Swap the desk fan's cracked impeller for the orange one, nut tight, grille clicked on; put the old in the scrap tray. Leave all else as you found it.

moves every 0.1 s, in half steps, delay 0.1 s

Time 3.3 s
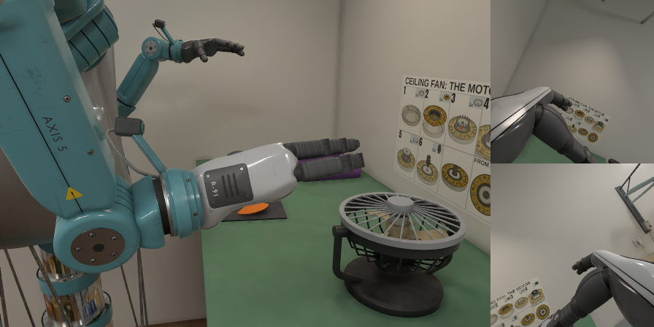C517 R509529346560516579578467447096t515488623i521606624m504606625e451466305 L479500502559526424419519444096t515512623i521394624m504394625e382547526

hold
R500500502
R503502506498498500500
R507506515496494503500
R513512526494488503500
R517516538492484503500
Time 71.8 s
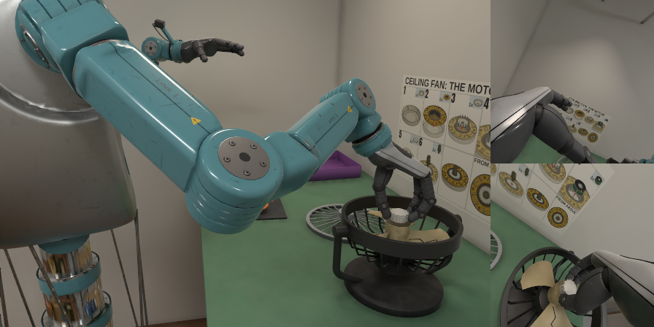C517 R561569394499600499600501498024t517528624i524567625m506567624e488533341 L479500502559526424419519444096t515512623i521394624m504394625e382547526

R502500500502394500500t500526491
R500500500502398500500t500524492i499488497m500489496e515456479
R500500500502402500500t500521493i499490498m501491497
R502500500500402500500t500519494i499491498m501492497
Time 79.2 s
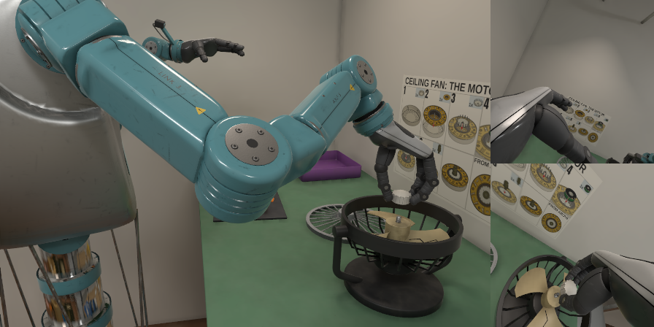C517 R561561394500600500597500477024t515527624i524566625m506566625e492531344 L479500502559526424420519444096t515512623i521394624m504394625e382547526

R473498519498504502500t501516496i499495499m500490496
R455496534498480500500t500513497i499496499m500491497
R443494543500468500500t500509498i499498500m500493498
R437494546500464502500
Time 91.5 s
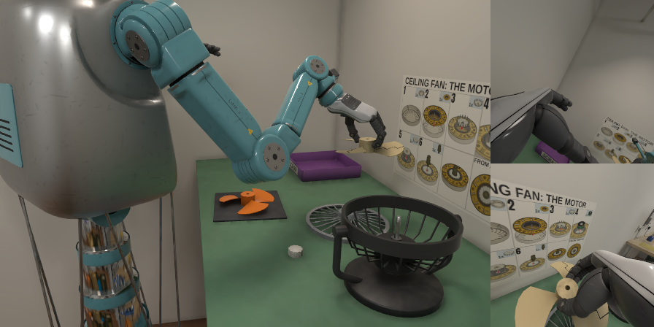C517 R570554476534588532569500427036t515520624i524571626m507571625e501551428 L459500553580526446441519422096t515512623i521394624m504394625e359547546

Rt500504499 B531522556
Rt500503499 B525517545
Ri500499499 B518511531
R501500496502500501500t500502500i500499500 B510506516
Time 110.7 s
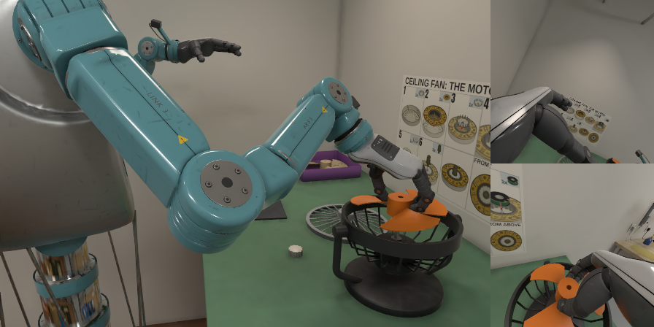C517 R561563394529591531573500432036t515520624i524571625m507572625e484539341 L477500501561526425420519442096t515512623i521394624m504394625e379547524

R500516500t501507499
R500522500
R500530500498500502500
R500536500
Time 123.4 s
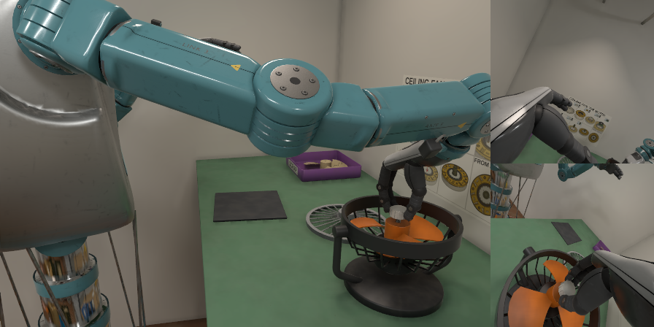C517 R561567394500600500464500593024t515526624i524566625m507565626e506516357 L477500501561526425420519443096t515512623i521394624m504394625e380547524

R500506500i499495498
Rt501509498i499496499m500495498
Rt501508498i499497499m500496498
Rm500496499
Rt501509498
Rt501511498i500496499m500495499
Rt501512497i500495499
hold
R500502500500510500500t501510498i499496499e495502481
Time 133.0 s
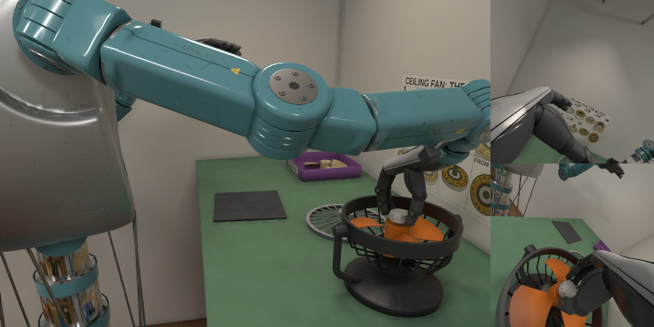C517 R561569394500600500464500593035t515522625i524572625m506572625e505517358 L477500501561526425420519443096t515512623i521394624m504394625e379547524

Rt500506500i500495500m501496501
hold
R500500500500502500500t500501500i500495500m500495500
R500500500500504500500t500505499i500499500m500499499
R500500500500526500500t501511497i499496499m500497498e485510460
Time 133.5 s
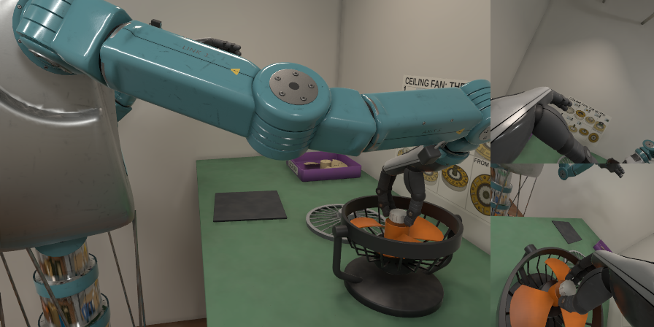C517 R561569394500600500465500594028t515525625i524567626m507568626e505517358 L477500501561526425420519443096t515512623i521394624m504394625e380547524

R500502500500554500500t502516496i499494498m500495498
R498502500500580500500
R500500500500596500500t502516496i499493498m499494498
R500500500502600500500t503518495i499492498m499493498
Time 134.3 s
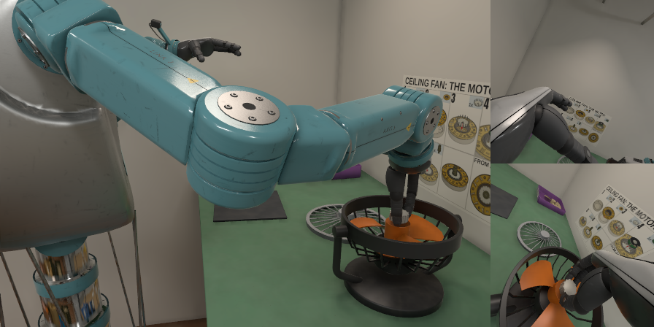C517 R561570394500600499565501576024t514528624i524567625m506566625e491522331 L477500501561526425420519443096t515512623i521394624m504394625e379547524

R500500502500602500500t504515496i499493498e494540527
R500500502500606500500
R502500502500608500500t504514496m500495498
R502498502500596498500
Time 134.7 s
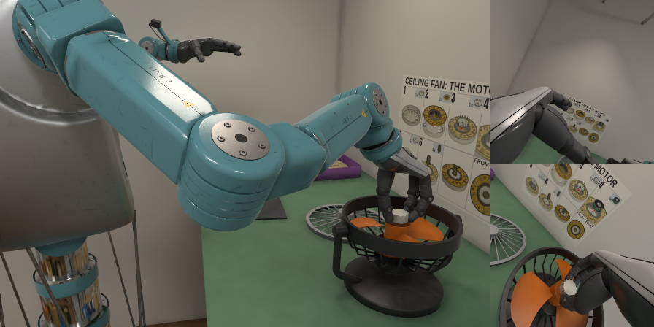C517 R561570394499600500599501514024t514528624i524567625m506567625e489529336 L477500501561526425420519443096t515512623i521394624m504394625e379547524

R500498502498572498500t503514496i499494498
R500498502498544500500t503515496i499493498
R502498502498522500500t503516496m500494498
Rt504517495i499492498
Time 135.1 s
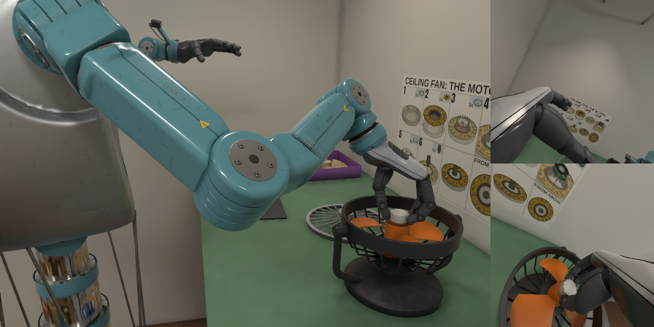C517 R561570394501600500592500462025t514527624i524567625m506567625e491536348 L477500501561526425420519442096t515512623i521394624m504394625e379547524

hold
R502498502500500502500
hold
hold
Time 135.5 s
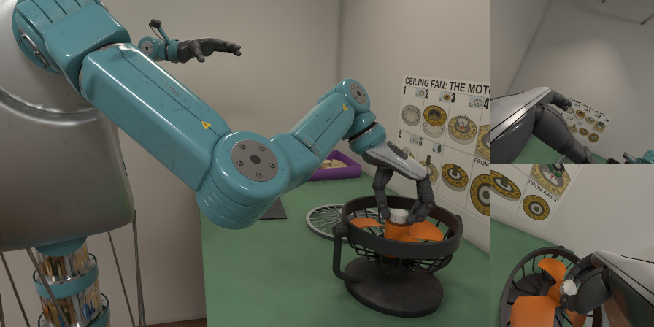C517 R561570394501600500591500459024t514528624i524567625m506567625e491536349 L477500501561526425420519443096t515512623i521394624m504394625e379547524

R502498502500498500500t502510498i499495499m500496499
R502498500500490500500t500502500i500499500m500499500
R502498500498466500500t500499500i500501500m500501500
R502500500498438502500t500499500i500502500m500502500
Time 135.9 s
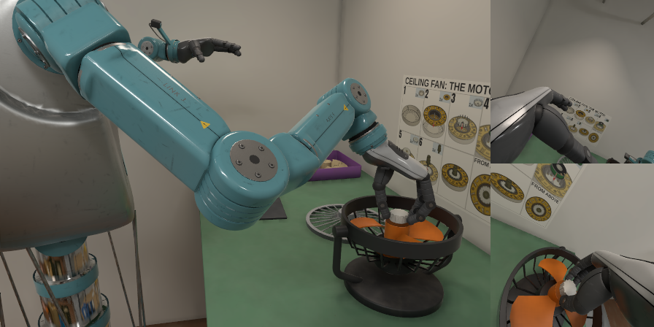C517 R561570394501600500594499465026t514526624i524567625m506567625e491536348 L477500501561526425420519443096t515512623i521394624m504394625e379547524

R500500500500416502500t500499500i500502500m500502500
R500502498500402502500t500498500i500503500m500503500
R500500498500398500500i500502500
R500500498500398500500i500501500m500501500e503448457
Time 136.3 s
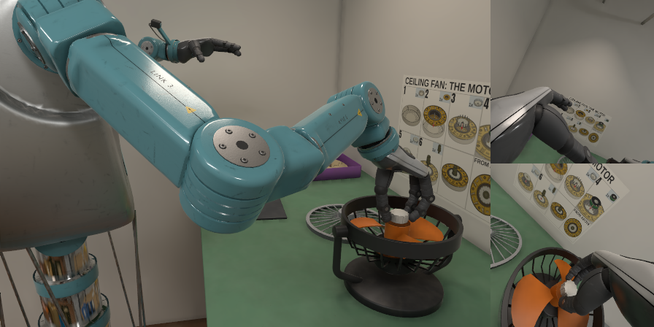C517 R561570395500600499597500526031t514524624i524570625m506570625e489530336 L477500501561526425420519443096t515512623i521394624m504394625e379547524

R502500498500402500500t501498500
R504498497502406502500i500501500m500501500
R504500497502406502500
R502500498500404502500
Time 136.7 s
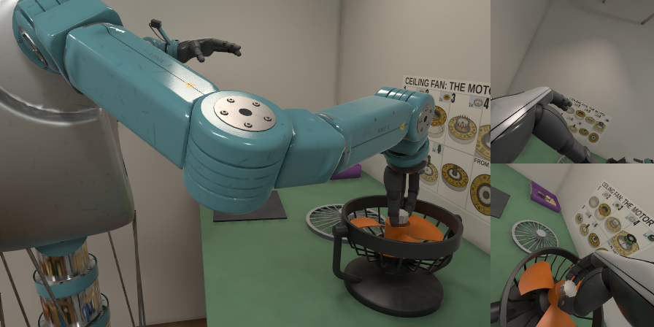C517 R561570394500600499557501582034t515522624i524571625m506571625e490522331 L477500501561526425420519442096t515512623i521394624m504394625e379547524

R500502500500400500500m501500500
R500500502500396500500
R498500502500408500500
R498498502500434500500
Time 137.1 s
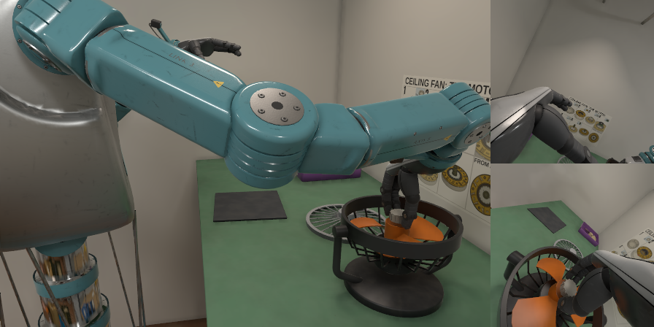C517 R561570394500600500488500599035t515522624i524571625m507572625e499522346 L477500501561526425420519442096t515512623i521394624m504394625e380547524

R498498500498462500500
R500498498498484500500
hold
hold
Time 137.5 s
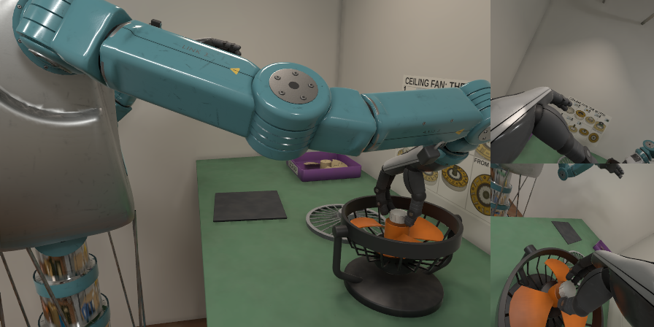C517 R561569394500600501464499593035t515522624i524571625m507572625e505517358 L477500501561526425420519442096t515512623i521394624m504394625e379547524

hold
Rt500505500i500496500m500496500
hold
R500502500500502500500t500505500i500496500m500496500
R500502500500508500500t500503499i500499500m500499500
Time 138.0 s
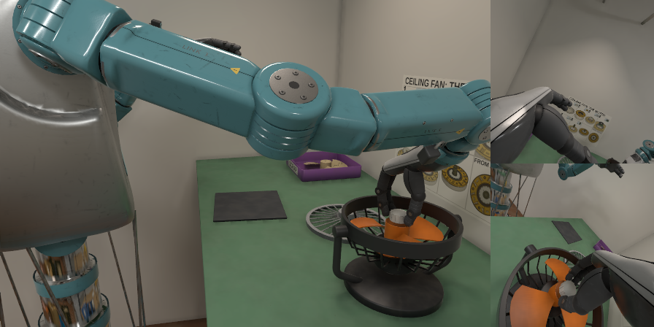C517 R561569394500600500465500594028t515525625i524568625m507568625e505517358 L477500501561526425420519443096t515512623i521394624m504394625e379547524

R500500500500534500500t501513497i499496499m499496499
R500500500500562500500t502522493i498491497m499491496
R500500500500586500500t503524492i498489497m499490496
R500500500500598500500t503524492i499488497m500489496e446508401
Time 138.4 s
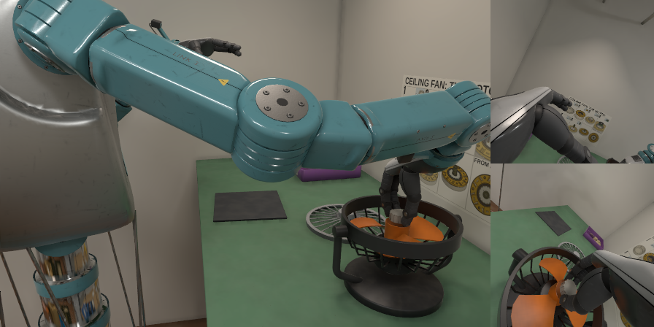C517 R561570394500600499495501600024t514528624i524567625m506566624e501521349 L477500501561526425420519443096t515512623i521394624m504394625e379547524

R500498502502600498500t503523493
R498500502502596500500t503521493m500490497e460502442
R498500502502596500500t502520494i498490497m500491497e467520471
R500500502502596500500t502517495i498492498m500493498
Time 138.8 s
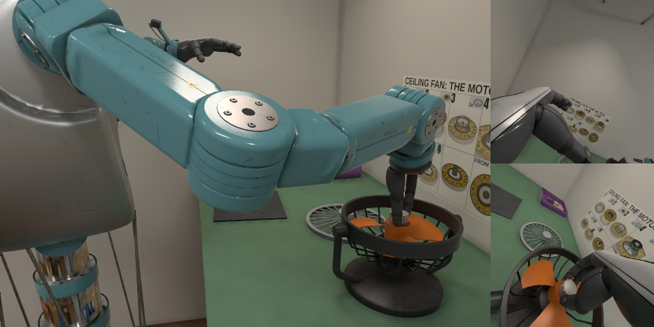C517 R561570394500600499562501579023t514528624i525566625m506566625e491522332 L477500501561526425420519443096t515512623i521394624m504394625e379547524

R500500502502598500500t503514496i498493498m500494498
R500500502500604500500t503513497i498494499
R500500502500608500500t503511497m499494498
R502498502500608500500i499494498m500495498
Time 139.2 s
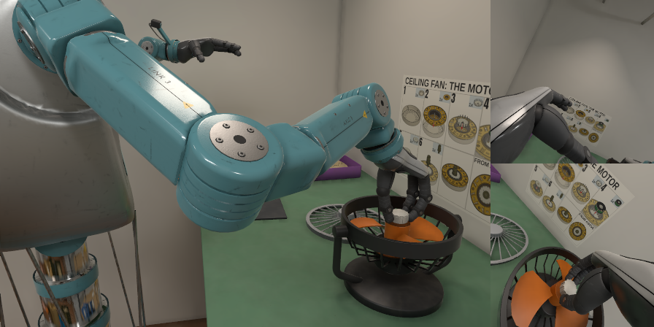C517 R561570394500600500598500518024t514528624i524567625m507567625e488528334 L477500501561526425420519442096t515512623i521394624m504394625e379547524

R500498500500590500500t502511497i499494498
R500498500498564500500m500496499
R500498500498536500500t502513496m500495498
Rt502515496i499493498m500494498
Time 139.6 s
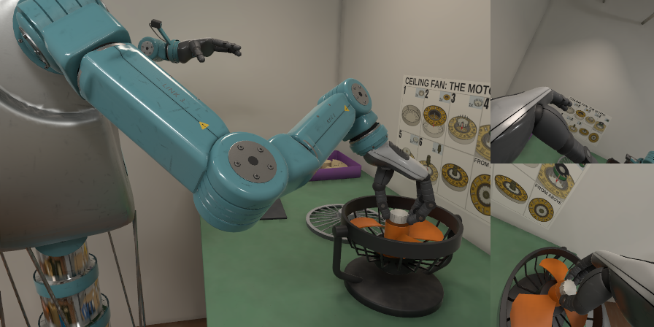C517 R561570394500600501593500462024t515527624i524567625m506567625e491536347 L477500501561526425420519442096t515512623i521394624m504394625e380547524

Rt502516496i499492498m500493497
Rt502514497m500494498
Ri499493498
hold
Rt502513496
R502498500t502512497i499494499m499495498
Rt502511497
Ri499495499
Rt502512497i499494498
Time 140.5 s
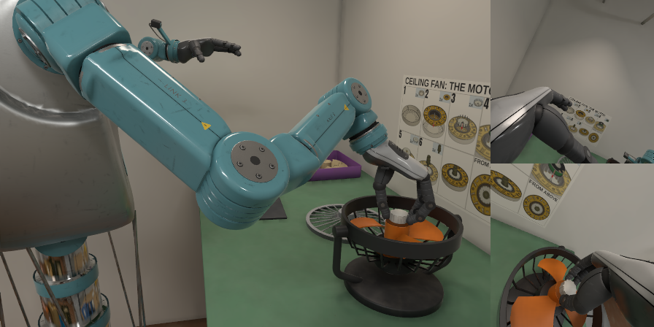C517 R561570394500600500591500460024t515527624i524566625m506566625e491536349 L477500501561526425420519442096t515512623i521394624m504394625e379547524

hold
Rt502509498i499496499m500497499
R500498500500498500500t500502500i500499500m500499500
R500498500500490500500t500499500i500501500m500501500
R500498500500464500500t500499500i500501500m500501500
R500500500500436500500t500499500i500502500m500502500
R500500498500412500500t500498500i500503500m500503500
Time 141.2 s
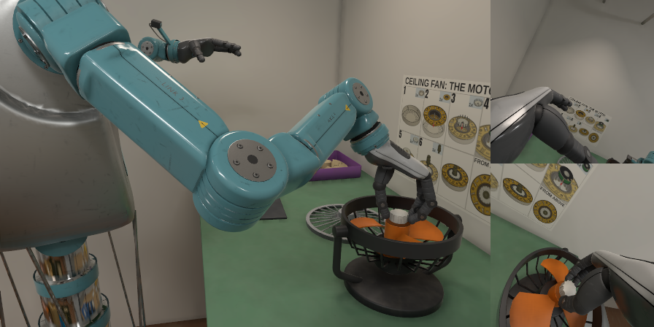C517 R561569394500600500597500476028t515525625i524568625m506568625e491535346 L477500501561526425420519443096t515512623i521394624m504394625e379547524

R500502498500400500500t500497500i500504500m500504500
R498500500500394500500t500497499m500502500
R498500500500396502500
R500500500502400502500t500499500
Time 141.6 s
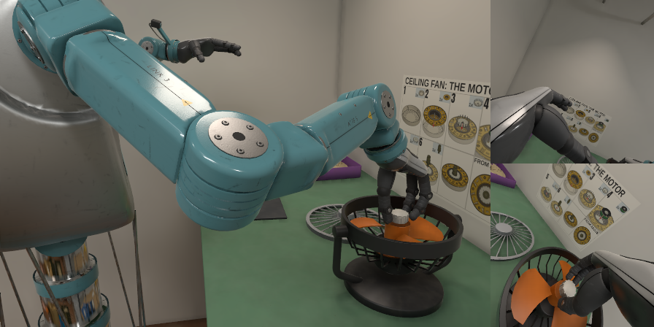C517 R561569394500600499589501546035t515522624i524572625m506571625e488527333 L477500501561526425420519443096t515512623i521394624m504394625e379547524

R502500500502406500500m501501500
R502502500502406500500
R500502500500402502500
R500500500500398500500
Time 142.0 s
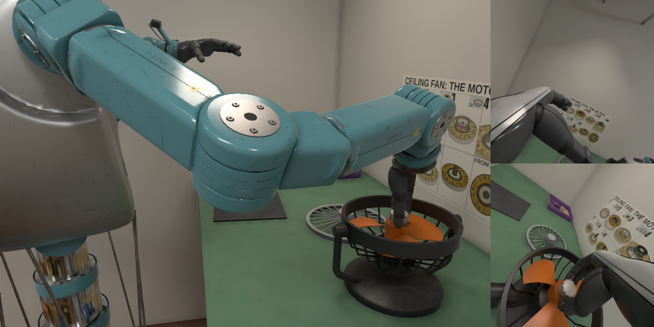C517 R561570394500600499539501592036t515521624i524572625m507572625e492523334 L477500501561526425420519442096t515512623i521394624m504394625e379547524

R500500502500396500500
R498500502500412500500
R498498502500438500500
R500500498498468500500
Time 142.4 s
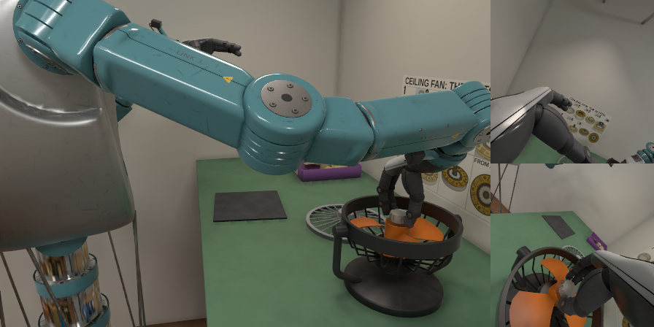C517 R561570394500600501473499596036t515521624i524572625m507572625e502520352 L477500501561526425420519442096t515512623i521394624m504394625e379547524

R500500498498488500500
hold
hold
hold
hold
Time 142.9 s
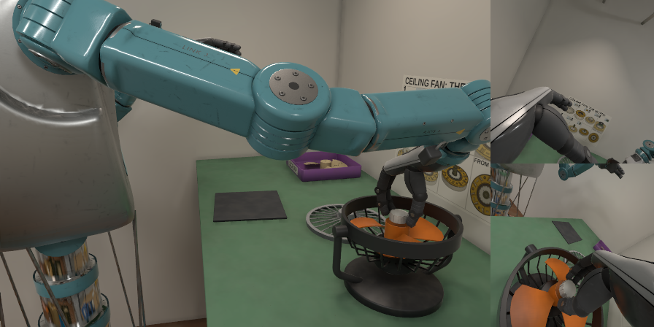C517 R561569394500600500464500593036t515521624i524572625m507572625e505517358 L477500501561526425420519442096t515512623i521394624m504394625e379547524

R500502500
hold
R500502502
hold
R500500500
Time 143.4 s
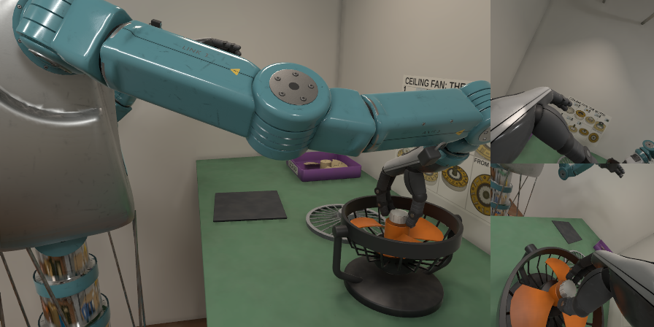C517 R561570394500600500464500593036t515521624i524572625m507572625e505517358 L477500501561526425420519442096t515512623i521394624m504394625e379547524

Rt501501500i500499500m500499500
Rt501505500i500495500m500495500
hold
R500500500500502500500t500505500i500495500m500495500
R500500500500504500500t500502500i500499500m500499500
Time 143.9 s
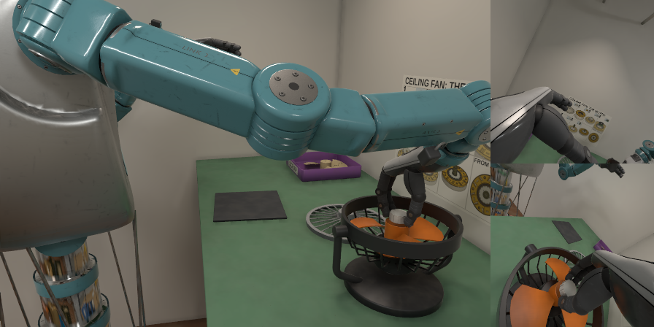C517 R561570394500600500465500593028t515525624i524568625m507568625e505517358 L477500501561526425420519442096t515512623i521394624m504394625e379547524

R500502500500526500500t501514496i499494498m499494497e485512460
R500502500500554500500t502526491i498489496m499489495
R500500498500580500500
R500500498500596500500t503524492i498488497m500490497
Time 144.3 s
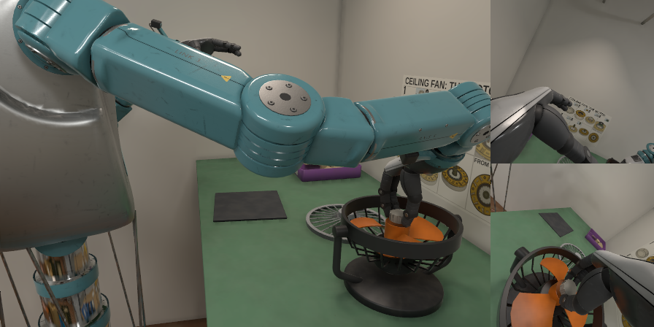C517 R561570394500600499491501600023t515528624i524566625m506566624e502520350 L477500501561526425420519443096t515512623i521394624m504394625e380547524

R500498500502600500500t503522493
R498500502502598500500t503521493i498488497
R498500502502596500500t503519494i498490497m500491497e464518465
R500500502502598500500t503517495i499492498m500493498e468544493
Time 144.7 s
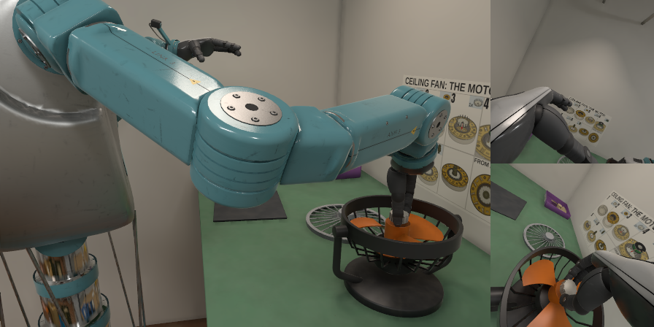C517 R561570394500600499558501582023t514528624i524566625m506566625e492521333 L477500501561526425420519443096t515512623i521394624m504394625e379547524

R500500500502602500500t503513496i499493498m500494498
R500500500500606500500t503512497i499494498
R502500500500606500500t503511497m500495498
R502500500500608500500t503512497m500494498
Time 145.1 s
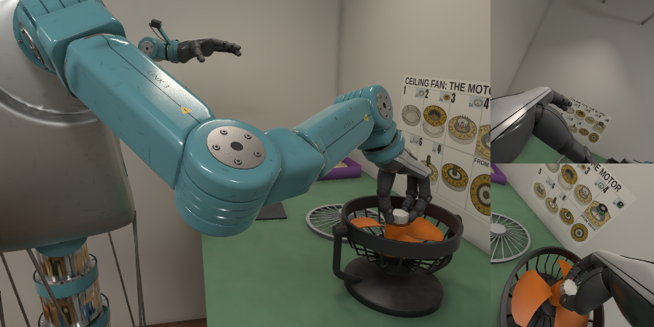C517 R561570394500600500598500522024t514527624i524566625m506566625e488529334 L477500501561526425420519442096t515512623i521394624m504394625e380547524

R500500502498596500500t503514496
R500498502498570500500t503516496i498492499m499493498
R500498500498542500500t503517495i498492498
hold
